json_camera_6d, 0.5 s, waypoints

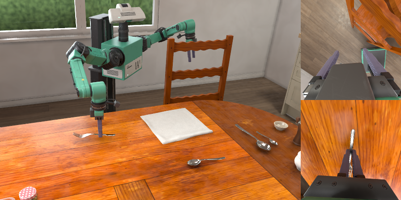R -236 159 1391, -3 90 44, 13 44 -89, 8. L 285 -289 2030, 13 90 42, -42 43 -80, 80. Camera 1552, 4 -89 -45
{"right": {"position": [-0.236, 0.159, 1.391], "rotation": [0.991, -0.027, 0.131, 0.129, 0.441, -0.888], "gripper": 0.008}, "left": {"position": [0.285, -0.289, 2.030], "rotation": [0.900, 0.068, -0.430, -0.415, 0.432, -0.800], "gripper": 0.080}}

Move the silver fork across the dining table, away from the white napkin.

{"right": {"position": [-0.371, 0.152, 1.382], "rotation": [0.896, 0.228, -0.381, -0.443, 0.383, -0.811], "gripper": 0.000}, "left": {"position": [0.285, -0.290, 2.030], "rotation": [0.900, 0.067, -0.430, -0.415, 0.432, -0.801], "gripper": 0.080}}
